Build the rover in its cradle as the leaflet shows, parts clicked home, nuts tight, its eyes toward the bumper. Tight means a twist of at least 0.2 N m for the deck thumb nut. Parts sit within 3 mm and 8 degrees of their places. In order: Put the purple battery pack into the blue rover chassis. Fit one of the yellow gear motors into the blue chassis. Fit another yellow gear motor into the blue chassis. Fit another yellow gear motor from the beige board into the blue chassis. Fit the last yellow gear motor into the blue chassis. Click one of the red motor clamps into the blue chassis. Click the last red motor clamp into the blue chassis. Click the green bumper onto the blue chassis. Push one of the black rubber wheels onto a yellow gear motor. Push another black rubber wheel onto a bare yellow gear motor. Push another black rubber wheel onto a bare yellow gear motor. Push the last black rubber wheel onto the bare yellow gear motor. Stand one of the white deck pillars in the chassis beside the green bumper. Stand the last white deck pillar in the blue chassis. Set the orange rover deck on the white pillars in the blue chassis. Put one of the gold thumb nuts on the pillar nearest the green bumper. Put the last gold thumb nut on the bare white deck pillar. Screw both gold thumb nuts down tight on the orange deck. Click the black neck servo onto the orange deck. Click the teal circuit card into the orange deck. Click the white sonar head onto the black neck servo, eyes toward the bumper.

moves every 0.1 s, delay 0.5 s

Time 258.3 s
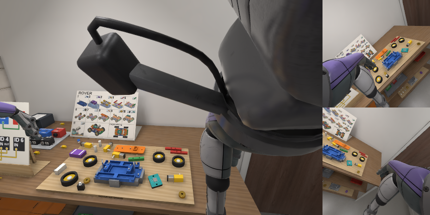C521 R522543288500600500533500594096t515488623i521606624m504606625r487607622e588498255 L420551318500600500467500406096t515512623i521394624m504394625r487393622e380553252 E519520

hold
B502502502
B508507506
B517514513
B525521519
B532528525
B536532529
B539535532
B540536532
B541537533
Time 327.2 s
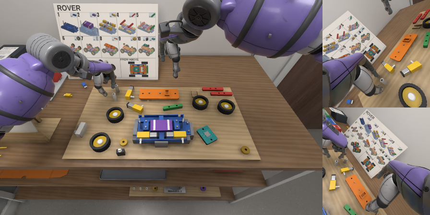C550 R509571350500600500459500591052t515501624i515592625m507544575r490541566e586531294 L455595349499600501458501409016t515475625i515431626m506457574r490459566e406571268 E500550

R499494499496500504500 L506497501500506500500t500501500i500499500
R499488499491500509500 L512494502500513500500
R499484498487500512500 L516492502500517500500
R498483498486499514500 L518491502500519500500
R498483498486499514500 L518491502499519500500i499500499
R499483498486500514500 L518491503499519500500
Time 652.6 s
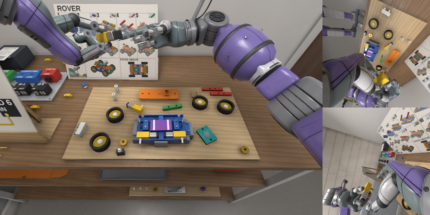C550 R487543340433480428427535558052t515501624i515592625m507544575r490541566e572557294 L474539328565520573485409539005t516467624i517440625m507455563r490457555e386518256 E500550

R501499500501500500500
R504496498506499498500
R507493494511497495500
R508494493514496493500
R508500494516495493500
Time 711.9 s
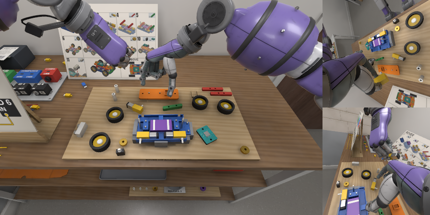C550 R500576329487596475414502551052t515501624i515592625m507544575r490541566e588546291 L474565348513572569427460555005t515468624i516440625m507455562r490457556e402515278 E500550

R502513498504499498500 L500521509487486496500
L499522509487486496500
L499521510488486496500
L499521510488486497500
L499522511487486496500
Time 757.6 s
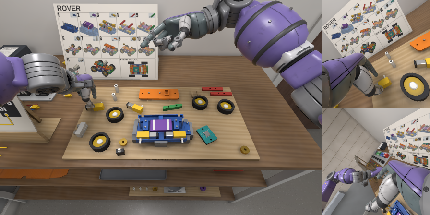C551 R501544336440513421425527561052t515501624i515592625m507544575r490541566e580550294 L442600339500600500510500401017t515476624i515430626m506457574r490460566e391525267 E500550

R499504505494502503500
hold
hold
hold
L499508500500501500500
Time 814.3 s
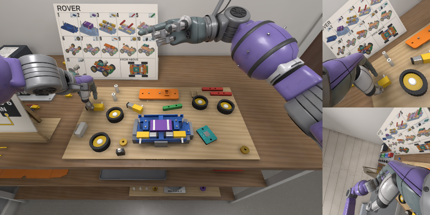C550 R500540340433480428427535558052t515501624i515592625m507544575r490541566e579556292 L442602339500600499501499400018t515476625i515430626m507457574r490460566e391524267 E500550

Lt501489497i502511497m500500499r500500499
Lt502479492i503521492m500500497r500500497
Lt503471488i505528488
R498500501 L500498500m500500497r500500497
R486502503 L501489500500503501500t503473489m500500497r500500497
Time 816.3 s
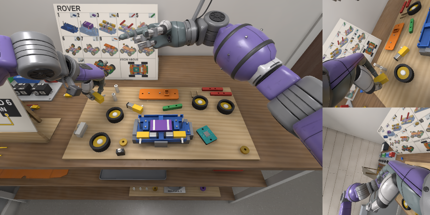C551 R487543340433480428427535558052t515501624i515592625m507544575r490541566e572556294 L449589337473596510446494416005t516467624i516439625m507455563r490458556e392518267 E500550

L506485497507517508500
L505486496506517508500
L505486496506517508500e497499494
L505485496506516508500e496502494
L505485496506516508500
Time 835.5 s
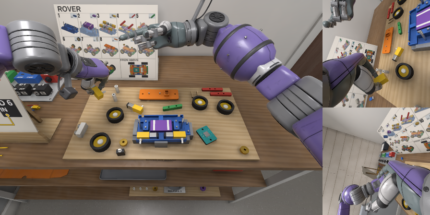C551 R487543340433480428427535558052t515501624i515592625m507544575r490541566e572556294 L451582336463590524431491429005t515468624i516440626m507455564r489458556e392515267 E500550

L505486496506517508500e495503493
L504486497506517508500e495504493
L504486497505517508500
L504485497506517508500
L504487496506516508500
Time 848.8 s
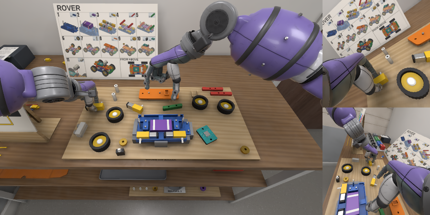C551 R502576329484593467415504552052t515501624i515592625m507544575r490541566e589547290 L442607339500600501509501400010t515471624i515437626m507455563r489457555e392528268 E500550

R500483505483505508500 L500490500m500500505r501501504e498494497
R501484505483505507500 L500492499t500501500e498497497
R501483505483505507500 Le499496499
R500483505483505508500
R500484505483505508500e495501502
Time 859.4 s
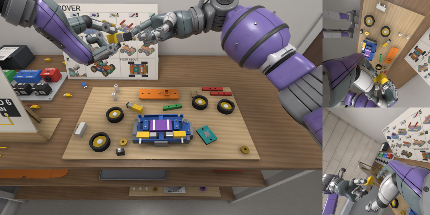C551 R492543336439510422426528561052t515501624i515592625m507544575r490541566e575550295 L477540331567520572486408538004t515466623i516438625m507455563r490458556e387516259 E500550

R503516496517495492500 L503493509494493498500
R503515495517495492500 L505491513491489497500
R504516495517495492500 L505493515488487497500
R504516495517495492500 L504499514487487496500t503476490i505526488r500499500
R503517495517495492500 L503506512487486496500
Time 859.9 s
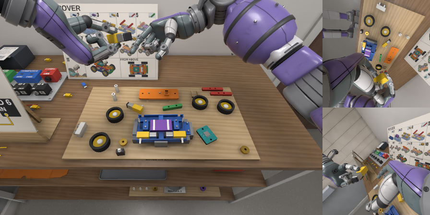C550 R494553334449542425424518562052t515501624i515592625m507544575r490541566e577547296 L477540331566521572486409539004t515466623i516438625m507455563r490458556e388515259 E500550

R503517495517495492500 L501513510487486496500
R503516494517495493500 L500518508487486496500
R503516494517495493500 L500521508487486496500e506500508
R503517494517495492500 L500521508488486496500e507498508
R503517494517495492500 L500521508487486496500
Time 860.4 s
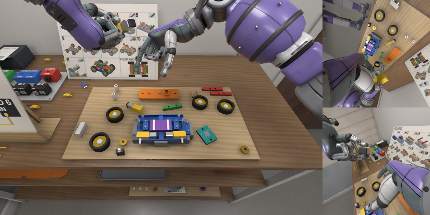C551 R496562332464570438420511559052t515501624i515592625m507544575r490541566e581546294 L478539338551533580470420552004t515466623i515438625m507455563r490457556e393511267 E500550

R504517493517495492500 L500522507487486496500
R504517493517495492500 L500521508487486496500
R504517492518495492500 L500522508487486496500
R504517493517495493500e510498495 L500521509487486497500
R505517492516495493500 L500521509487486497500
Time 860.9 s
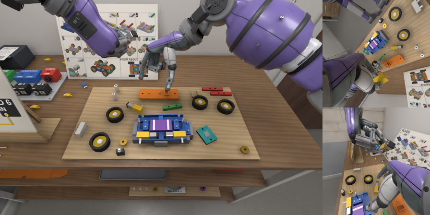C551 R498571330478588458416505554052t515501624i515592625m507544575r490541566e584546293 L478549342535547581452434558004t515466624i515438625m507455563r490457556e396511271 E500550

R505518493514495493500 L500521509487486496500
R504519495510497495500 L499521508488486496500e508505509
R501515497506498498500 L499521509488486496500e509503509
R500508498503499499500 L500521509488487496500e510505510
L500522509487487496500
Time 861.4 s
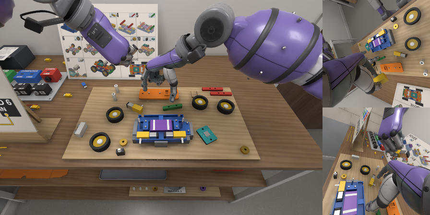C550 R501580328494599487412501548052t515501624i515592625m507544575r490541566e590546290 L477561347518564574433452558004t515466624i515438625m507455563r490457556e401513276 E500550

L499521509487486496500
L499522509487486496500
L499522510488486496500
L499521510487486496500
L497521510487486496500
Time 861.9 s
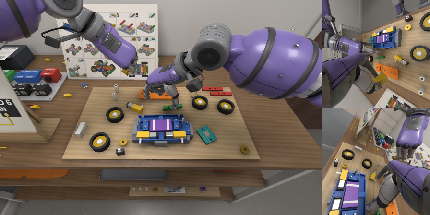C551 R503587326500600500410500544052t515501624i515592625m507544575r490541566e593548288 L476573351506580559416472547004t515466624i515438625m507455563r490457556e407517283 E500550

L497521510488486496500e512509509
L496521511488486496500
L495521511487486496500
L495521511487486496500
L494521511488486497500
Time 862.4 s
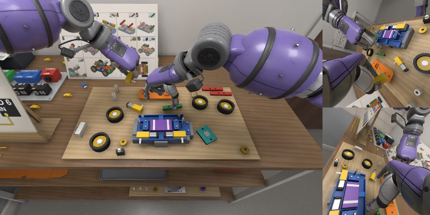C551 R503587326500600500410500544052t515501624i515592625m507544575r490541566e593548288 L476584355500591541406487530004t515466624i515438625m507455563r490457556e411522287 E500550

L494521512488486497500
L495521510490489497500
L496521507492492497500
L498517504496495499500
hold
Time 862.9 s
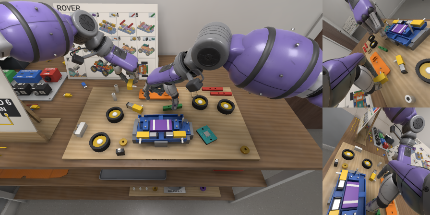C551 R503587326500600500410500544052t515501624i515592625m507544575r490541566e593548288 L473597360499599516400499504004t515466624i515438625m507455563r490457556e420531292 E500550

L500502500
L499500500500500500500
L500500500
hold
hold
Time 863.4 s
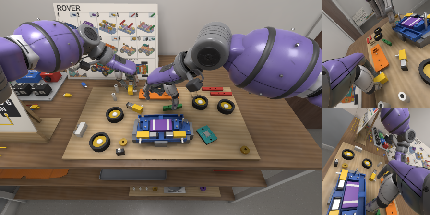C551 R503587326500600500410500544052t515501624i515592625m507544575r490541566e593548288 L471606363502600504400502491004t515466624i515438625m507455563r490457556e426538295 E500550

L502489498500497500500
L504478496500492500500e484479495
L507475493500487500500e479471491
L508480490500483500500
L506483488500480499500
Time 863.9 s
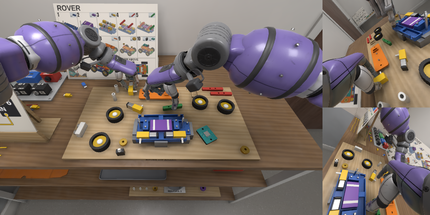C551 R503587326500600500410500544052t515501624i515592625m507544575r490541566e593548288 L471606363502600504400502491004t515466624i515438625m507455563r490457556e426539295 E500550

L502486487500480499500
L496490486500480500500
L490493486500480500500
L485495485499480499500e484477484
L482497485499480499500e484480483
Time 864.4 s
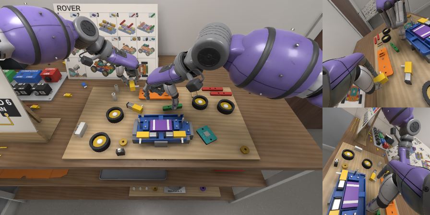C551 R503587326500600500410500544052t515501624i515592625m507544575r490541566e593548288 L474596359501600504406502467004t515466624i515438625m507455563r490457556e416526291 E500550

L481498485500480500500e486483484
L481498486500480500500e487484484
L482500486499480500500e486493485
L481502487499480500500e482506485
L480505489500479500500e479519485
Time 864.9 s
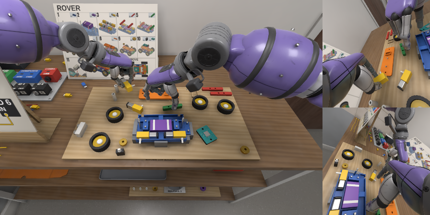C551 R503587326500600500410500544052t515501624i515592625m507544575r490541566e593548288 L469592351500600504423503436004t515466624i515438625m507455563r490457556e408513283 E500550

L480507492500479500500e479524485
L480509494500479500500e484524488
L480511495500480501500e488520491
L480513495500480501500e491515493
R500499501 L479513495500480500500e495509495
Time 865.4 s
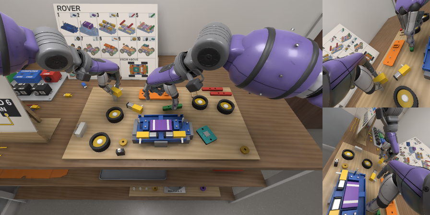C550 R503587326500600500410500544052t515501624i515592625m507544575r490541566e593548288 L459593344499600503451502413004t515466624i515438625m507455563r490457556e399513274 E500550

L480515494500480500500e496507497
L482512495500481500500
L486515495500485500500
L490516497500490500500
L495512499
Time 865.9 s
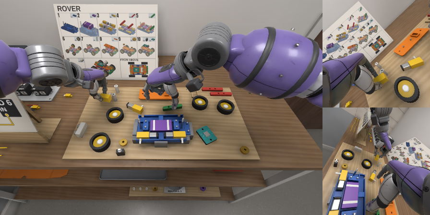C550 R503587326500600500410500544052t515501624i515592625m507544575r490541566e593548288 L448599341498600502486502401004t515466624i515438625m507455563r490457556e393522269 E500550

L498504500500499501500
hold
hold
L501500500500500500500
L501502500
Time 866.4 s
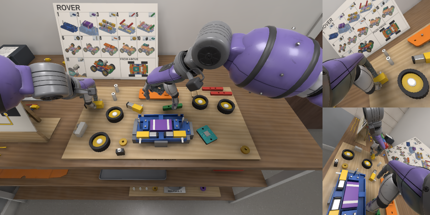C551 R503587326500600500410500544052t515501624i515592625m507544575r490541566e593548288 L442605339497600502509502400004t515466624i515438625m507455563r490457556e392526269 E500550

L501503500499500500500
L500503500
L500503499499500500500
hold
L500501500
hold
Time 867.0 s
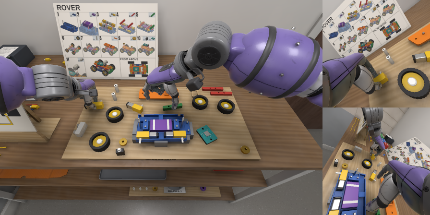C551 R503587326500600500410500544052t515501624i515592625m507544575r490541566e593548288 L442606339497600502509502400004t515466624i515438625m507455563r490457556e393526269 E500550

hold
R501494503495502502500 Lt502481493i504520492
R500488505489503505500 Lt500494498i501507498
R500484507485504507500 Lt500501500i500499500
R500483507484505507500 L500499500t500501500i499499500
R500482507483505507500 Lt500501500i499498500
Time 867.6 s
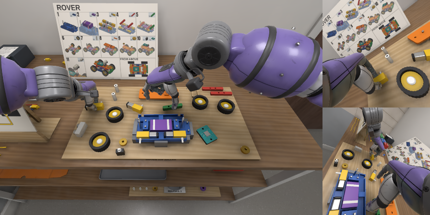C551 R503587326500600500410500544052t515501624i515592625m507544575r490541566e593548288 L442607339497600501509501400004t515466624i515438625m507455563r490457556e393526270 E500550

R500482507483505508500 Lt500502500i500498500
R500482507483505508500 L500498500t500504500i500496500
R500483506483505508500e493496504 L500496500
R501482506483505508500 L500493500500500499500t500504500i500499500m500501504r500502504
R501482506483505507500 L500491500m500501506r500501505
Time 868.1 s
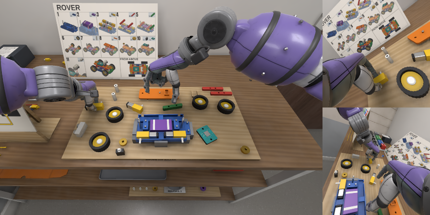C551 R502579329488596476414502550052t515501624i515592625m507544575r490541566e590546290 L442606339497600501509501400008t515468624i515436625m507455563r490457556e393526270 E500550

R500484506483505507500 L500491500500500498500i500500501m499500507r500501505
R500482506483505508500 L500490501t501502500i500498500m499500506r500501505
R501483505483505508500 L500491501499500498500m500500502r500501505
R501483505483505507500 L500492500t500502501m500500502r500501504
R501484505483505507500 L499495500m500500502
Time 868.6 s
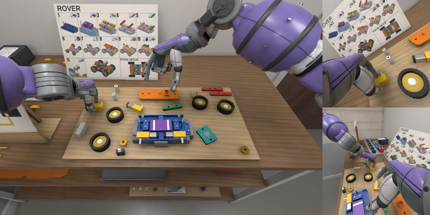C550 R502569331472582450418507556052t515501624i515592625m507544575r490541566e587546292 L442605339497600501509501400014t515473624i515433625m507456566r490458559e392526269 E500550

R500483505483505508500
R500483505483505508500 Lm500500502
R500484505484505507500 Lm500500502
R500484504483505507500
R500484503483504508500
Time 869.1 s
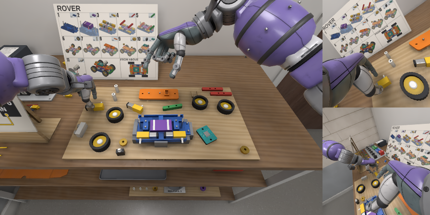C551 R502559333458559431422514560052t515501624i515592625m507544575r490541566e583547293 L442600339500600500509500400017t515476625i515431625m506456572r490459566e391524267 E500550

R500484503483505508500e500502500
R500484504483505508500
R501484504484505507500
R500486504483505507500
R499488505483505508500
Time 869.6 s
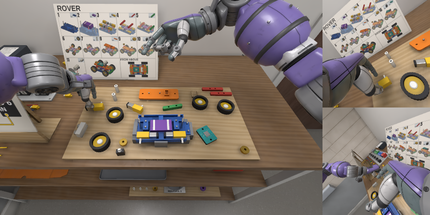C550 R501549335445529422424522562052t515501624i515592625m507544575r490541566e580549294 L442600339500600500509500400017t515476625i515431625m506456574r490459566e391524267 E500550

R499492506484505508500
R498498507486504507500
R498504507489503505500e494514498
R499505505494502503500e495511499
R500502502498501501500e498505499
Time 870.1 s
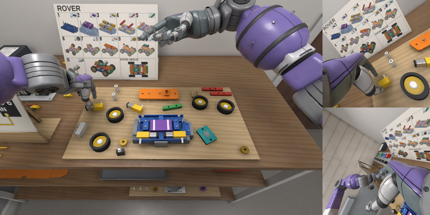C550 R501541337436497423426531560052t515501624i515592625m507544575r490541566e581551293 L442600339500600500509500400017t515476625i515431625m506456574r490459566e391524267 E500550

R500499500
hold
hold
hold
L500507500
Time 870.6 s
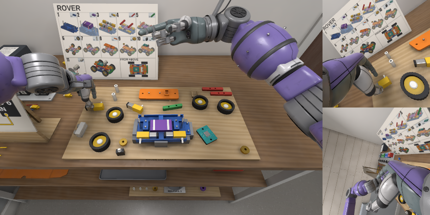C551 R500540340433480428427535559052t515501624i515592625m507544575r490541566e579556292 L442600339500600500509500400017t515476625i515431625m506456574r490459566e391524267 E500550

L500514500500499500500t500496499i500501500
L499518500t500493499i500504500
L499515501t500494500
L500509500i500504500
Lt500497500i500504500
Lt500496500i500504500
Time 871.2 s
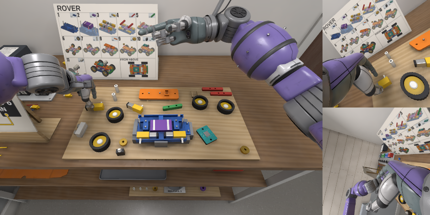C550 R500540340433480428427535559052t515501624i515592625m507544575r490541566e579556292 L442602339500600500509500400017t515476625i515431625m506456574r490459566e392525268 E500550

L500500500t500495500i500504500
Lt500499500i499500500
Lt501490497i501510497m500500499r500500499
R498500500 L500499500t502480492i503520492m500500497r500500497
R485502502 L501490500500503501500t503473488i505527488
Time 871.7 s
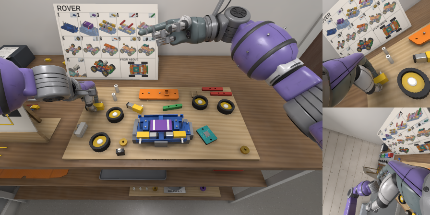C550 R500540340433480428427535559052t515501624i515592625m507544575r490541566e579556292 L442607339500600500510500400008t515469624i516436625m506456574r490459566e392527269 E500550

R473504504 L503481499500507503500i505526489m500500497r500500497e499487498
R469505501 L505479499500512506500t503474489i505526489m500500497r500500497
R475506497 L507483498499516508500m500500497e500491500
R485504497 L510484497499518508500m500500497r500500497e500497500
L509485497498518508500
